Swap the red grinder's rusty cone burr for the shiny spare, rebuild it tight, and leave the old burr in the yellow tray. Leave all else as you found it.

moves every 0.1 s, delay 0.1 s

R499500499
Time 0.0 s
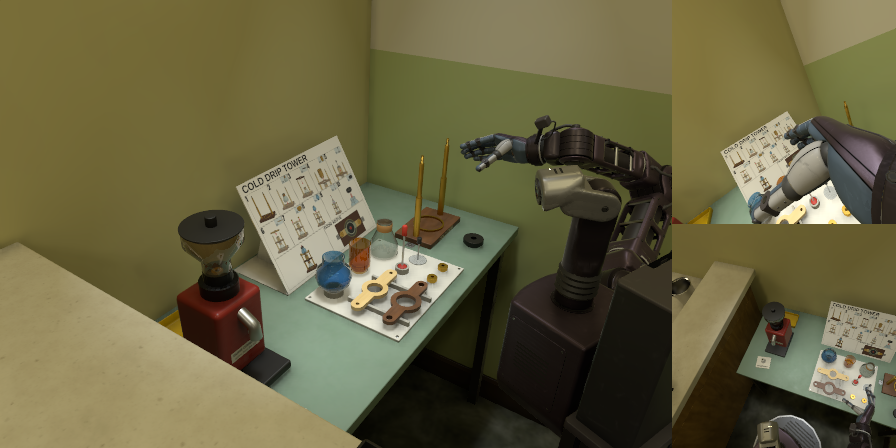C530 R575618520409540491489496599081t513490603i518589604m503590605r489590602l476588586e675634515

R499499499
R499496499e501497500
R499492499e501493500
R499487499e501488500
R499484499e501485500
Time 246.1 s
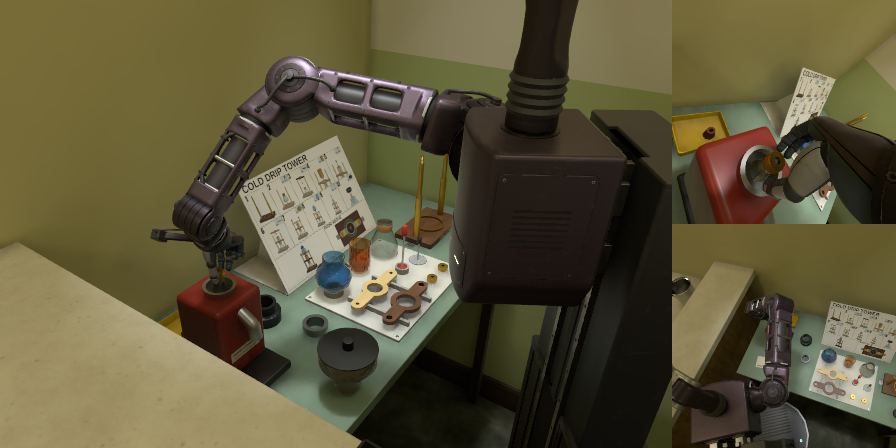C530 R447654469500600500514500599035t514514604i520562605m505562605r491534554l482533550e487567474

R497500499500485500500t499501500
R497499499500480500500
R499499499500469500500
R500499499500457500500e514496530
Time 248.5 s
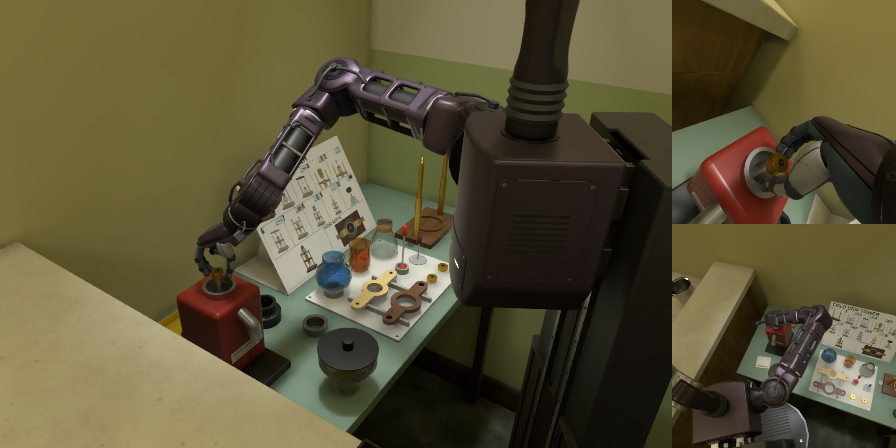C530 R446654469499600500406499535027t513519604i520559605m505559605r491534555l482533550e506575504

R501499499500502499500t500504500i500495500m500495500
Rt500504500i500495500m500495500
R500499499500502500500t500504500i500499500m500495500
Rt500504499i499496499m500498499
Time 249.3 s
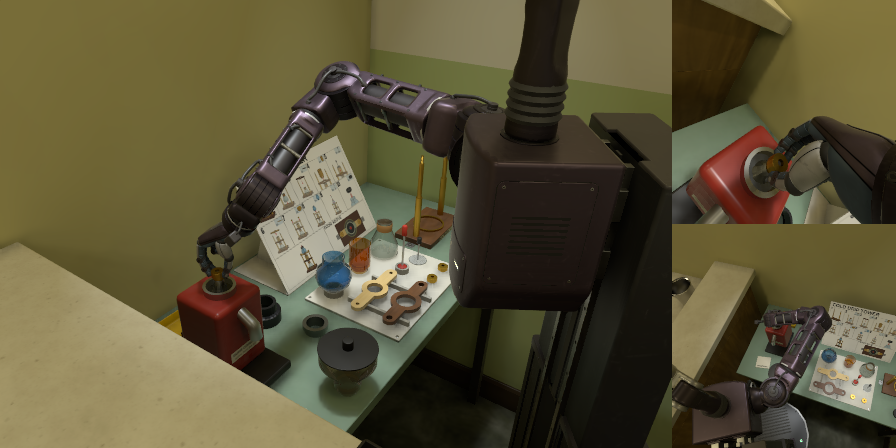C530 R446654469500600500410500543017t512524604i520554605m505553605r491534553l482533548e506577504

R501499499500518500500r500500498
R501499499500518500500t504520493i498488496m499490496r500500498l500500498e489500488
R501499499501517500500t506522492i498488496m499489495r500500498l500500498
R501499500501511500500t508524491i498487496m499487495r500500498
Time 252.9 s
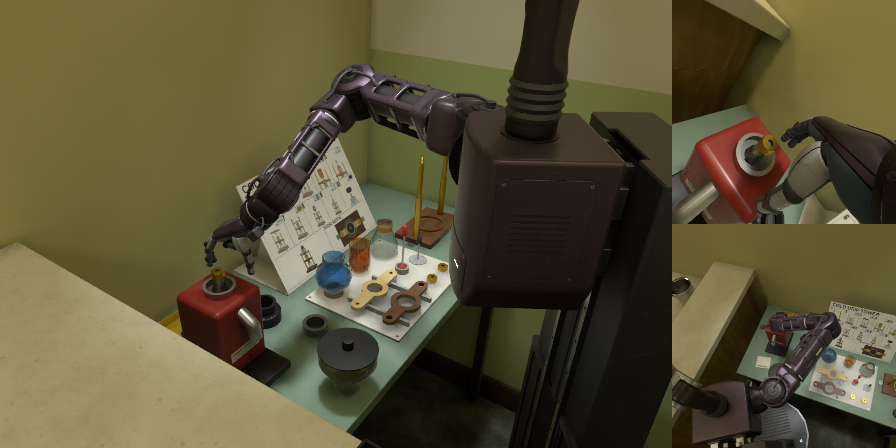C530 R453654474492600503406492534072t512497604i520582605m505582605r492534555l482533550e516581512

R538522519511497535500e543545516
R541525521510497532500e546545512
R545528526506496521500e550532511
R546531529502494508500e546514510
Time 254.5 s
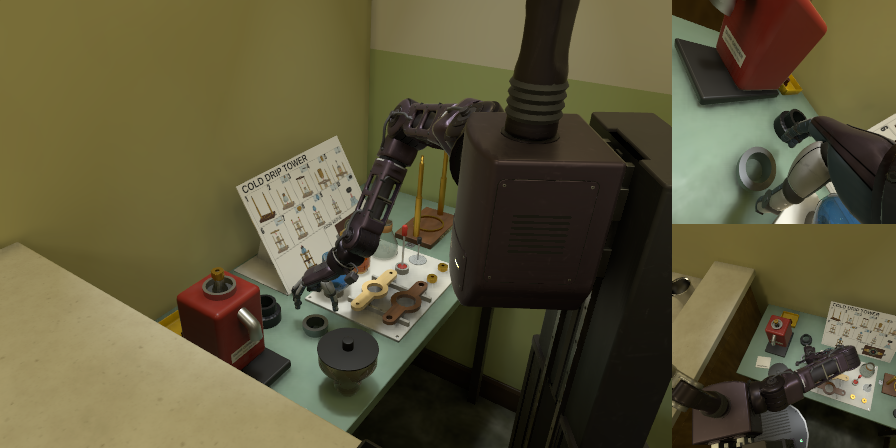C530 R492699499500600500402500519072t512497605i520582605m505582605r492534555l482533550e543600521

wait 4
R499499499
hold
hold
hold
R499507496e492504497
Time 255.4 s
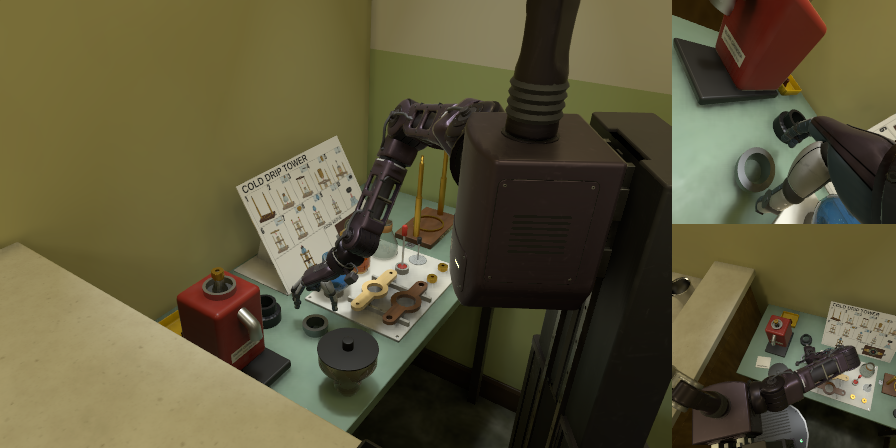C530 R491699499500600500402500519072t512497605i520582605m505582605r492534555l482533550e543600521

R498515494
R497520493
R499520495
R499516496
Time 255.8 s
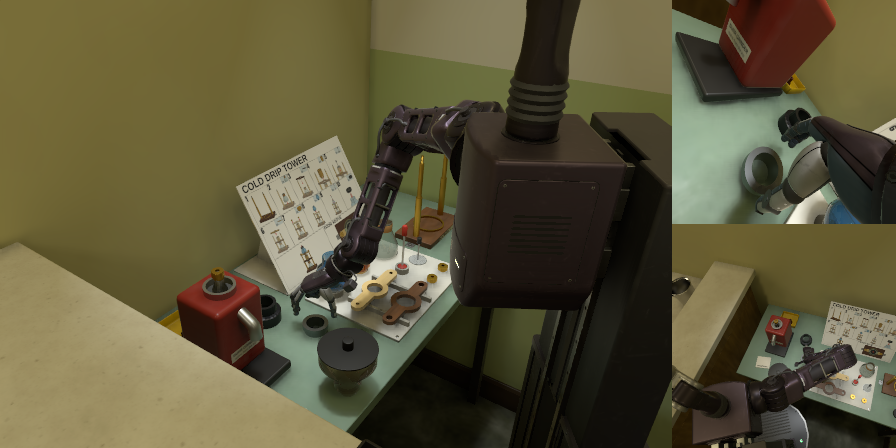C530 R491704497500600500402500519072t512497605i520582605m505582605r492534555l482533550e539603519

R500511498
R500506498
R500502500
hold
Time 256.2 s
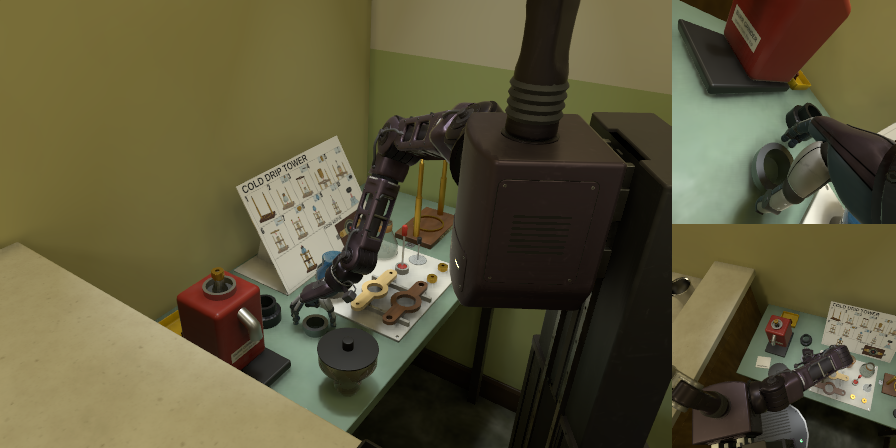C530 R490709497500600500402500519072t512497605i520582605m505582605r492534555l482533550e537607517

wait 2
Rt500505500i500493500m500494500
hold
Rt500504500i500493500m500494500
Rt500504500i500493501m500495501
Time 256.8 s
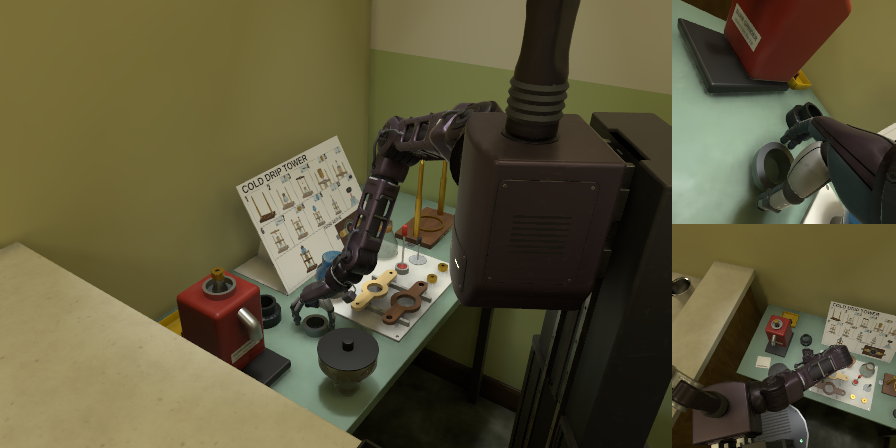C530 R490709497500600500402500519064t512500605i520576605m505577605r492534555l482533550e538607517

Rt500504500i500494500m500495500
Rt500504500i500495500m500495500
Rt500499500i499500500m500495500
Rt500501500i499499500m501500500
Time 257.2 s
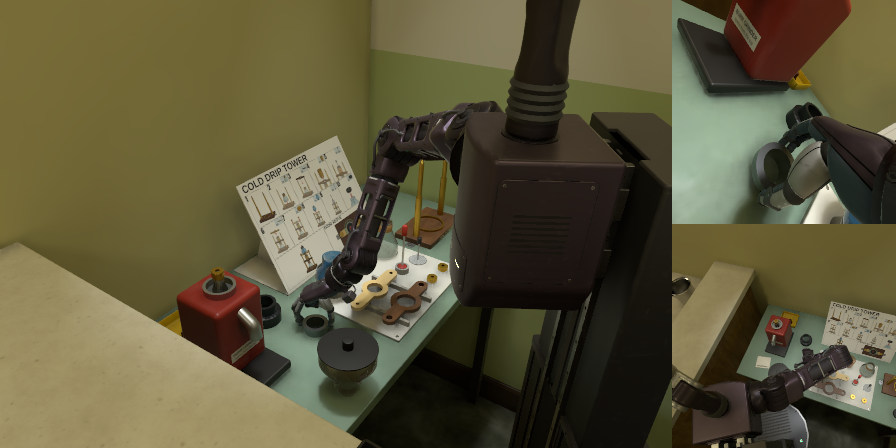C530 R490709497500600500402500519057t512502604i520572605m505571605r492534555l482533550e538607517

Rt500510500i499495500m500497499r500500499
Rt501520499i500490499m500493498r500500497l500500498
Rt501525498i499488499m500489498
Ri499488499l501500498
R500499499t502525497i499487499m500488498r500500498l501501498
R500498499r500500498
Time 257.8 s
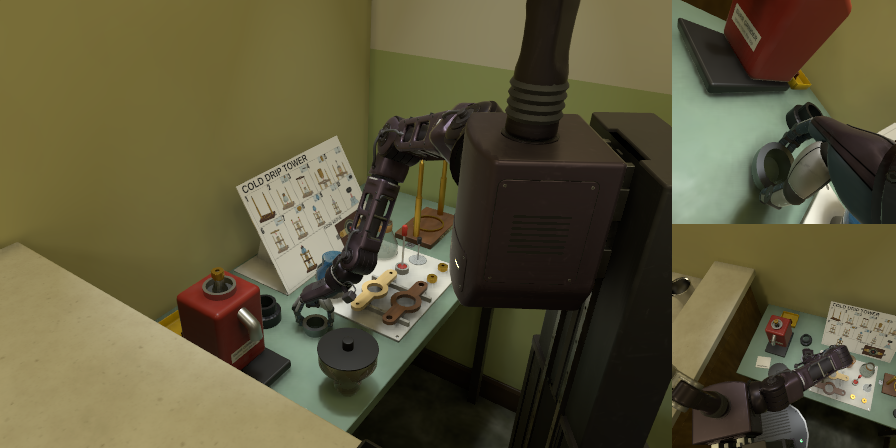C530 R490709497500600500402500519053t512505605i520570605m505570605r492534553l482533547e538607517

R500495499r500500498l500500498
R500490499
R500486499r500500498l500500498
R500483499
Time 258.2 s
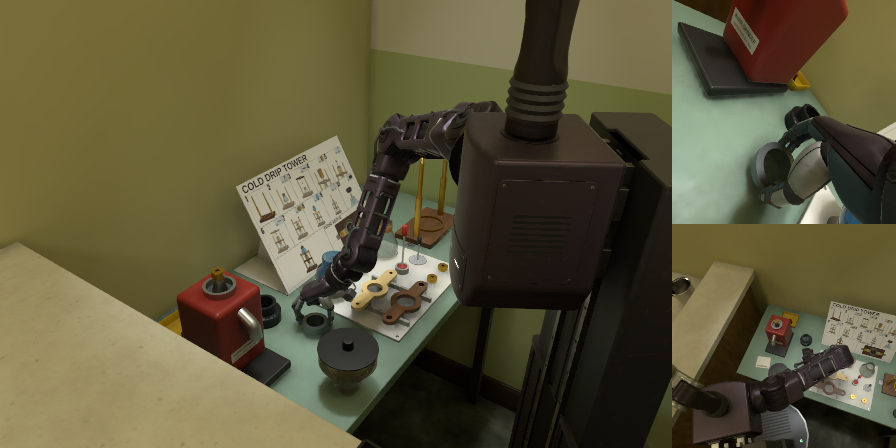C530 R490707497500600500402500519053t513505605i521571605m505570605r492533550l482533545e538606517

R500485499
R500491499r500501498l500501499
hold
hold
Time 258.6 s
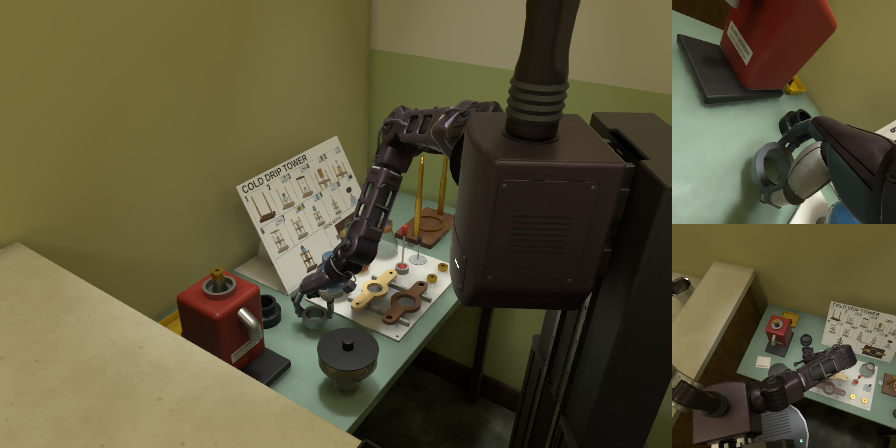C530 R490702497500600500402500519053t513505605i521571605m505570605r492534548l482534544e540603519

R500487499
R501474499500499500500
R500459500500498500500r499501499l500501499
R500450499500498500500
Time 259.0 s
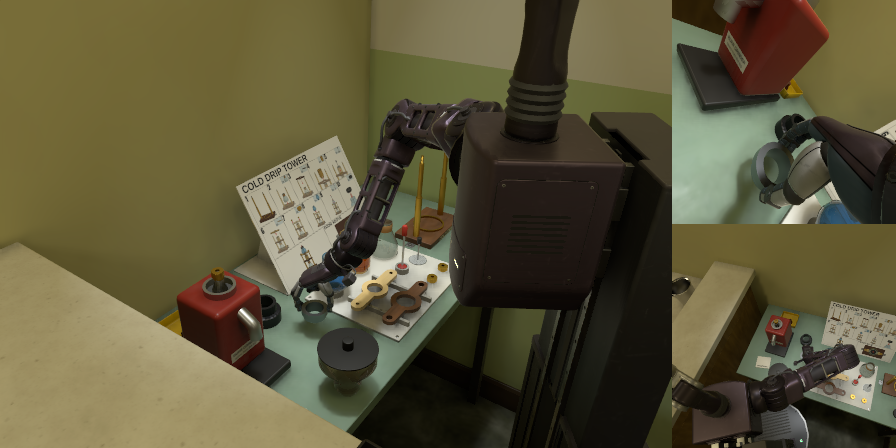C530 R490696497500600500402500518053t513505605i521571605m505570605r492534548l482534543e542600520

R498442498500497500500
R495438496500497500500
R488439491500496500500
R480442486500496500500
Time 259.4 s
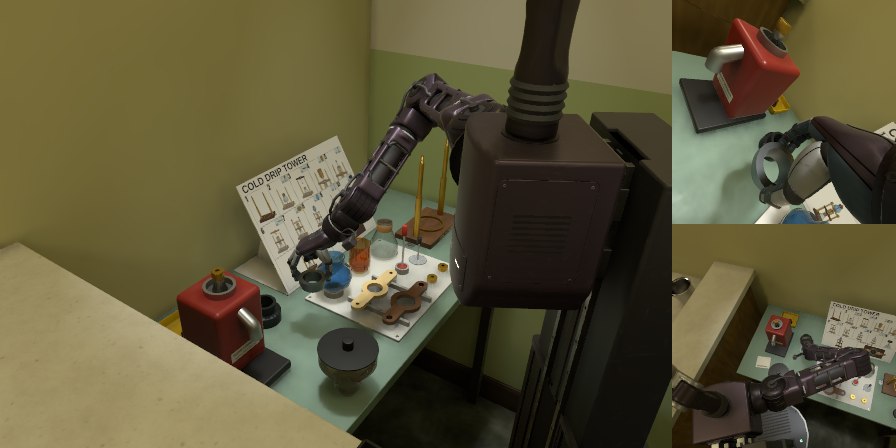C530 R489674496500600500401500515053t513505605i521571605m505570605r491535547l482535542e553588524

R471448480500495500500
R464456476500495500500e478494499
R457463472500496500500e463494496
R454468471500496500500e455493492
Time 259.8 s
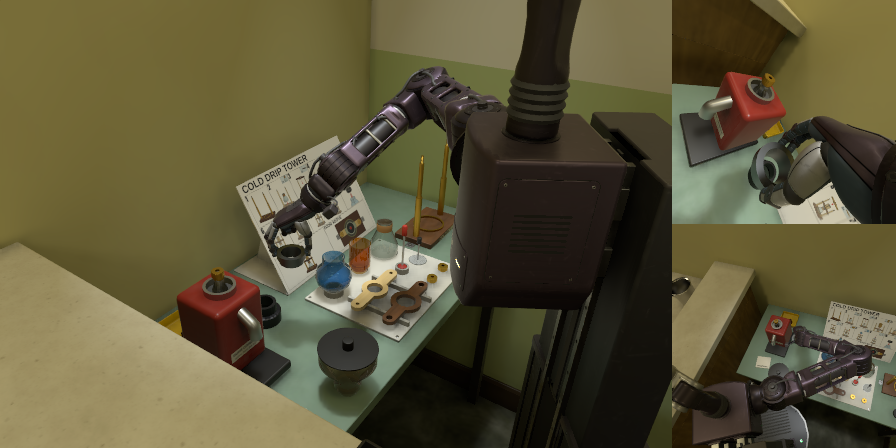C530 R477654489500600500400500508053t513505605i521571605m505570605r491535547l482535542e552584525

R452472469500496500500e451494488
R452475468500496500500e449491484
R454484469500497500500
R457494471500497501500
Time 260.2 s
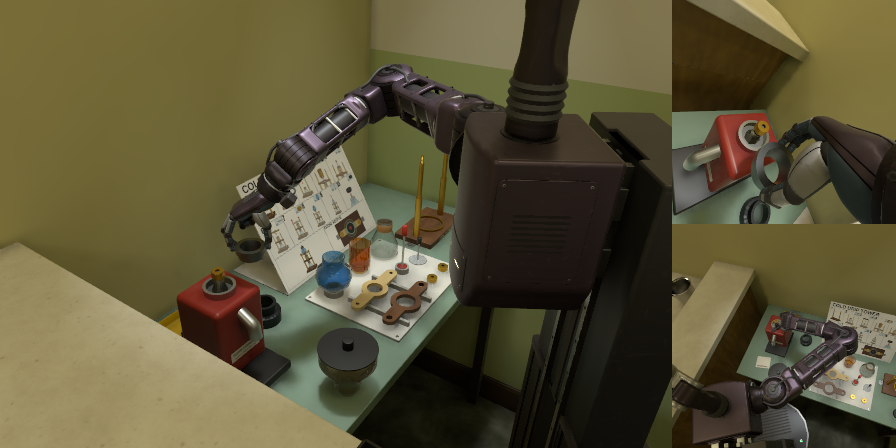C530 R458644477500600500400500503053t513505605i521571605m505570605r491535547l482535542e533582521

R468508478
R479519486500498501500
R491523493
R497522496
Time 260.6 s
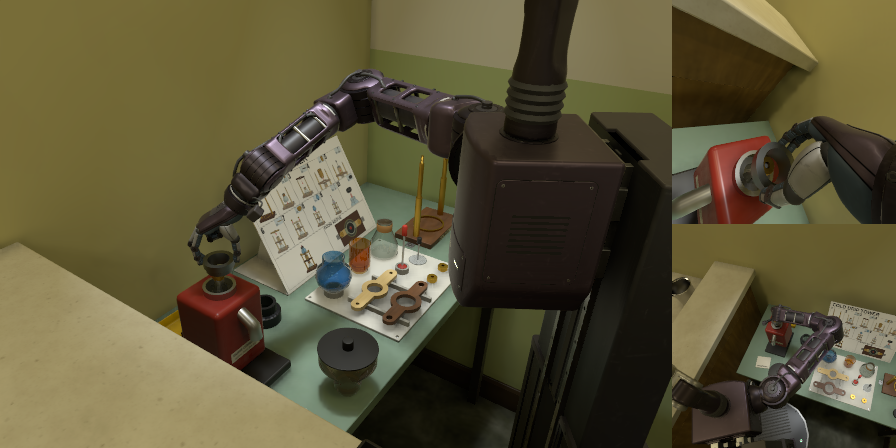C530 R446648470500600500400500500053t513505605i521571605m505570605r491535547l482535542e518582513

R500513498
R501505499
R501500499
hold
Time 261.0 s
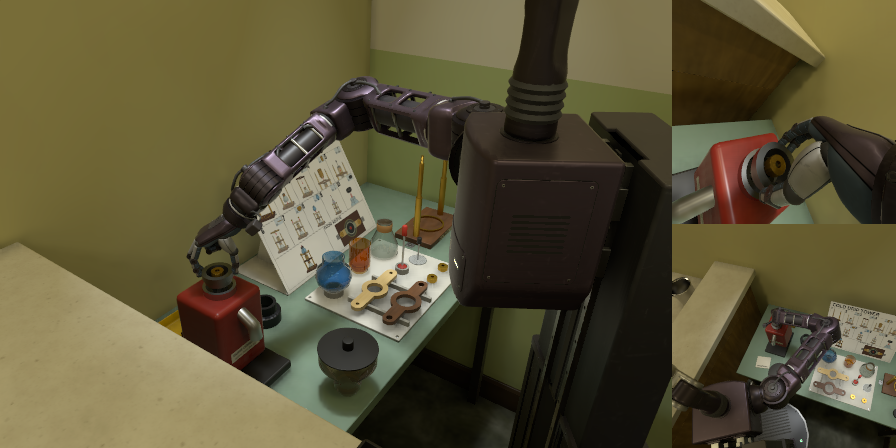C530 R445653469500600500400500500053t513505605i521571605m505570605r491535547l482535542e516586512

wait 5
R502498499
hold
hold
hold
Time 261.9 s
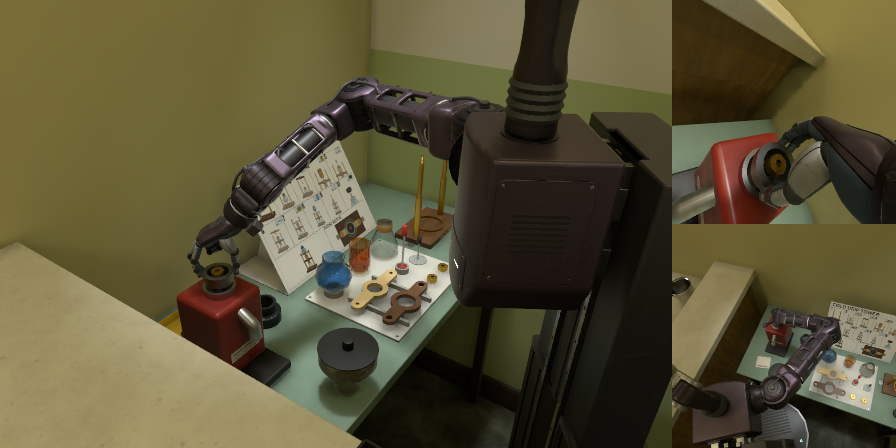C530 R445653469500600500400500500053t513505605i521571605m505570605r491535547l482535542e516586512

R501500498
R501502498
R501503498
R501503498
R501504498
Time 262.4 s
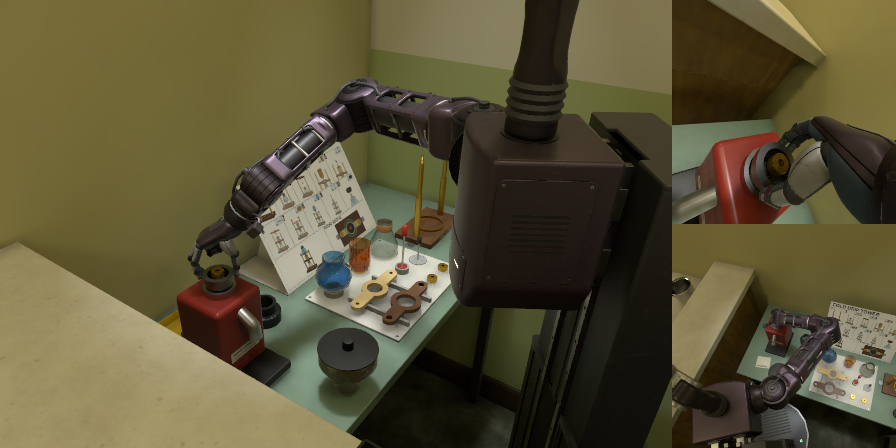C530 R445655469500600500400500500053t513505605i521571605m505570605r491535547l482535542e516586512

R501504499
R501504499
R501503499
R501504499
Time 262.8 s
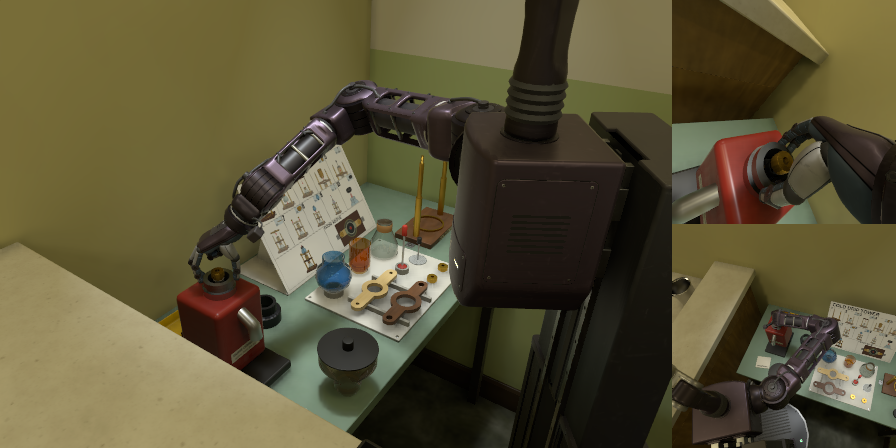C530 R445657469500600500400500500053t513505605i521571605m505570605r491535547l482535542e516587511

R501504499
R501503499
hold
hold
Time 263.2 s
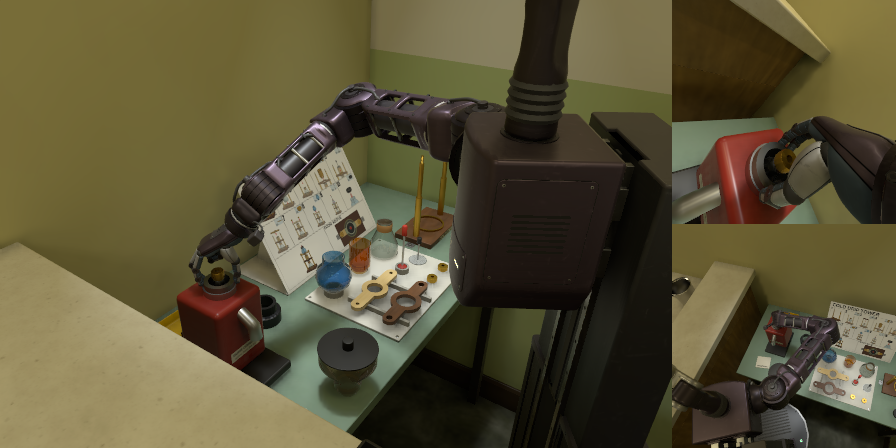C530 R445658469500600500400500500053t513505605i521571605m505570605r491535547l482535542e515588511

R501500499500499500500t501512500i499493500m500494500
Rt500499500i500499500m500499500
Rt500498500i500502500m500502500
R501499499t500496500i500504500m500504500
R502492501t500492500i500511500m500511500r500500501l500500501
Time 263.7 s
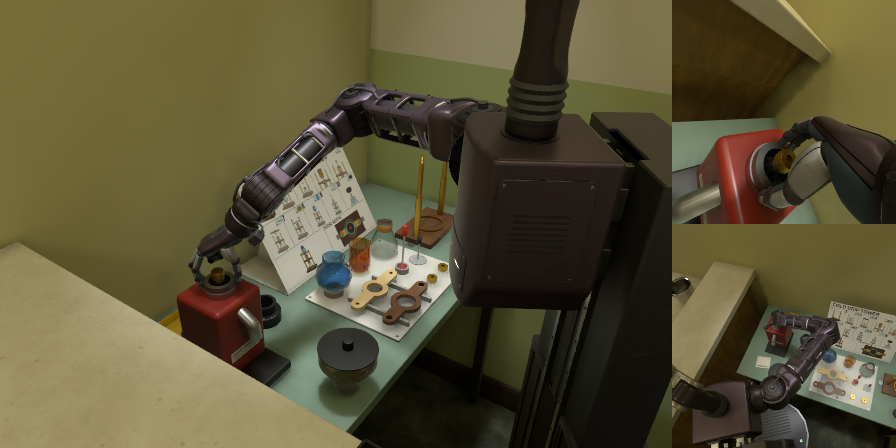C530 R445658469500600500400500499057t513502605i521572605m505572605r491535547l482535542e516588511

R504484507t500493500i499509500r500499505l501497503
R508484522500499500500t500497500m500506500r500499504l500499503e518487513
R513492537500496500500t500501500m500501500l500499505
R517505550500489500500r500500502
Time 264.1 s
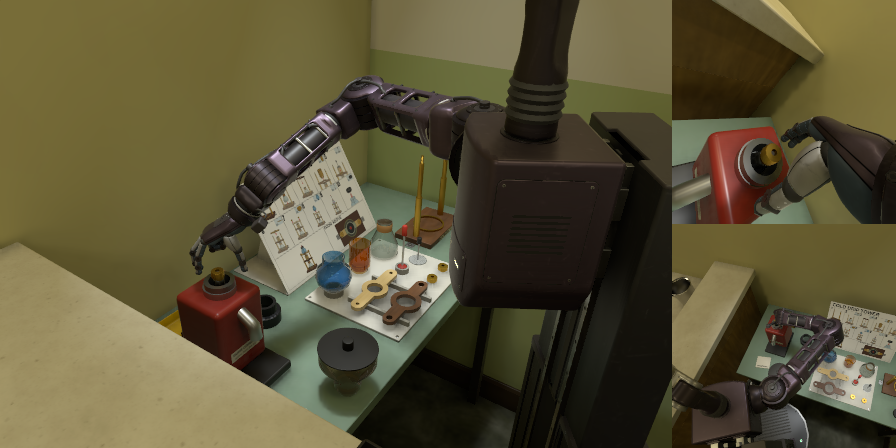C530 R447654475500600500400500498074t513496605i520582605m505582605r491534551l482534545e519586514

R519516554500482499500
R516521548500481500500r500500502
R512522539500482500500r500500502l501500501
R510522532501483500500
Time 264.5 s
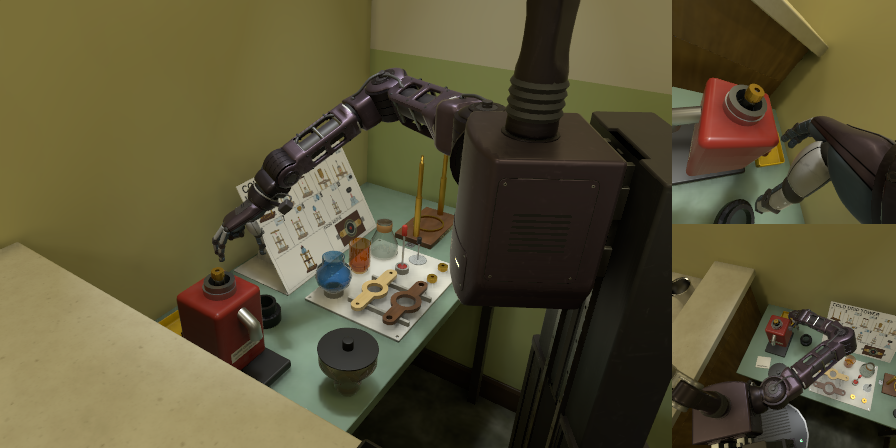C530 R454660494500600499403500476072t513497605i520582605m505582605r491534553l481533549e531584520

R509528529501483500500r500500502
R509535525501482500500l500499501e502532497
R508541522500481500500
R506547516500481501500
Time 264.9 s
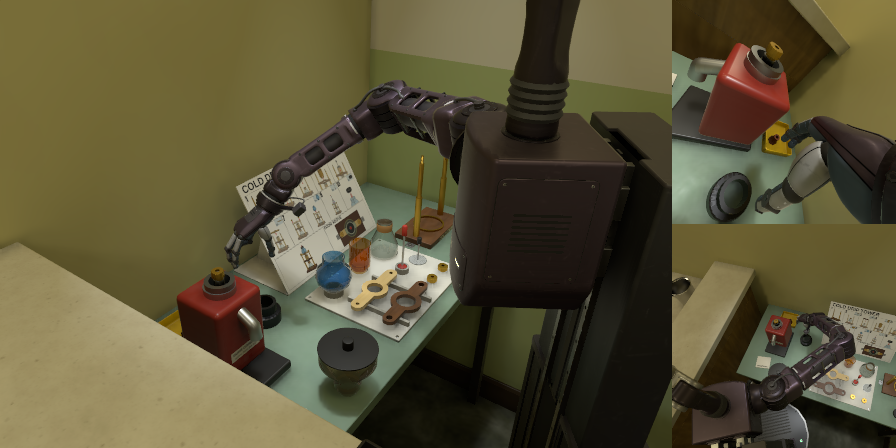C530 R458672506501600500411501454072t513497605i520582605m505582605r491534555l482533550e532590520

R503551509500482501500
R502546502500488501500
R502534500500494501500
R502518500501498501500
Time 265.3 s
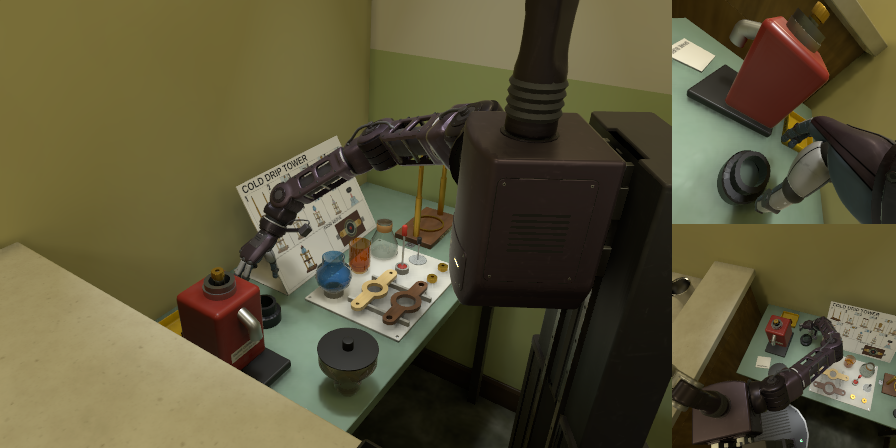C530 R459691510500600499422499438072t513497605i520582605m505582605r491534555l482532550e528607513

R501507499501499500500
hold
R500499499
hold
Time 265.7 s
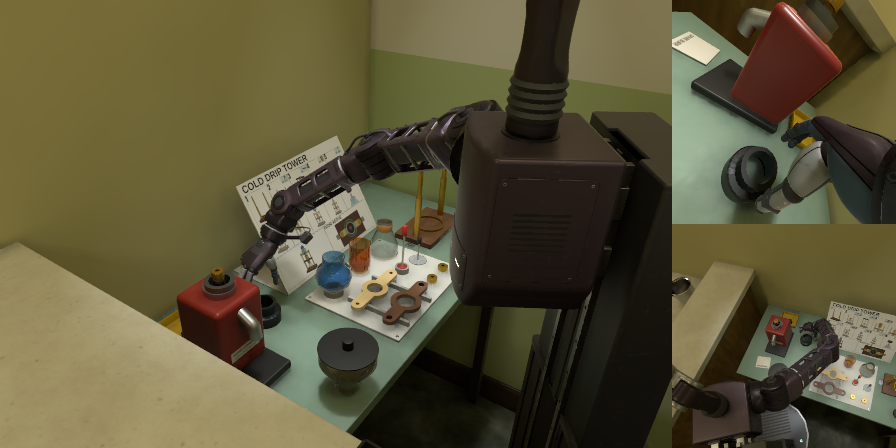C530 R459694510500600500423500436072t513497605i520582605m505582605r491534555l482532550e526611510

hold
R503506496
R504514494
R504519494
R503519496
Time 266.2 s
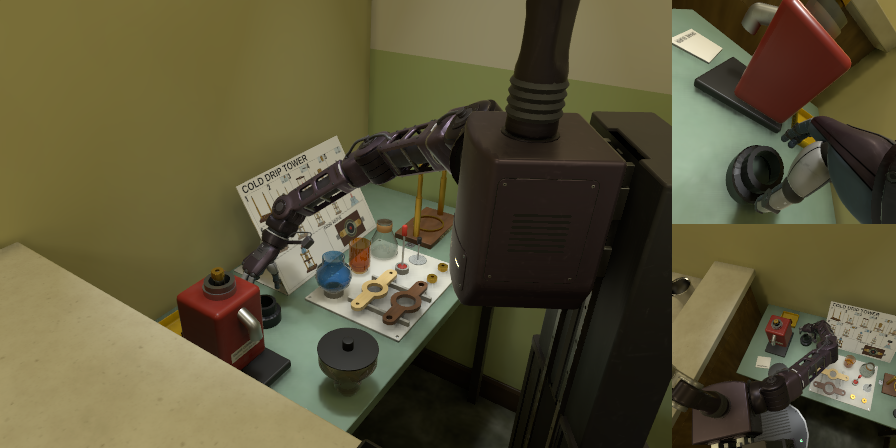C530 R460698509500600500423500436072t513497605i520582605m505582605r491534555l482532550e526613509

R502516497
R501512498
R500505499
hold
